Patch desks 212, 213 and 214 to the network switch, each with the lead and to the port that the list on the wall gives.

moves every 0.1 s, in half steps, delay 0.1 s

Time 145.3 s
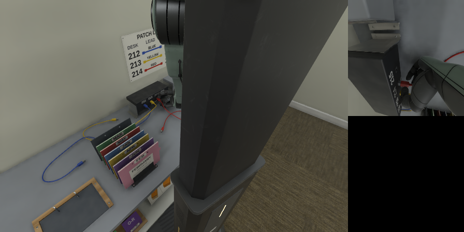C542 R471670478402508484509600497012t522534629i523579630m508552590r486549583e512611403

Rr500500497
hold
hold
hold
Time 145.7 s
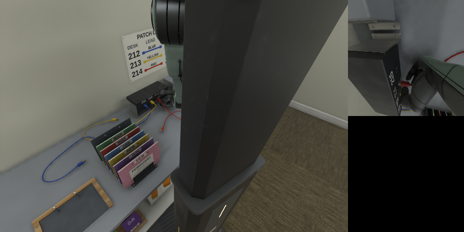C542 R471671478402508484508600496012t522534629i523578630m508552590r487549580e512611403

hold
Rt500501500i500499500
Rt500505500i500495500
hold
Ri501495500
Ri501495500
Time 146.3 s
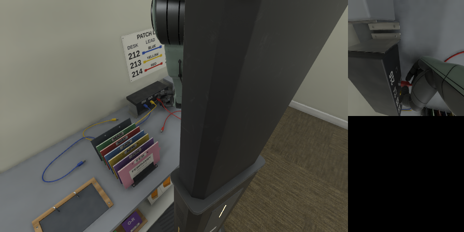C542 R471670478402508484508600496006t522538629i524574630m508552590r487549580e512611403

Rt500501500i501495500
Rt500502500i500495500
Rt500503500i500495500
Rt500499500i500499500
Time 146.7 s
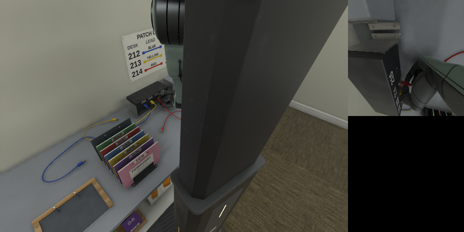C542 R471670478402508484508600496002t522540629i525569631m508552590r487549580e512611403

Rt501509496i502492496m500500498r500500498
Rt502518491i503484490m500499496r500500496
Rt503523487i504479486
Rm500500496r500500497
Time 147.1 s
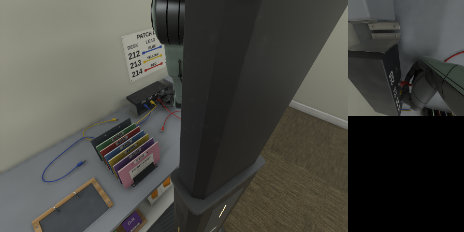C542 R471670478402508484508600496000t522541628i526567631m508552588r487549578e512611403

Rm500500496r500500497
Rt503522487m500500496r500500497
Ri504479486m500500496r500501497
Rt504523487m500500496r500501497
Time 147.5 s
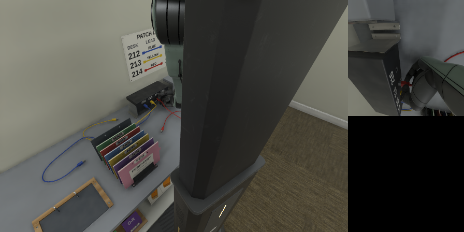C542 R471670478402508484508600497000t522542629i525567631m508552582r487549573e512611403

R498500499
R495500502t504523487m500501497r500501497
R490500506
R488498509
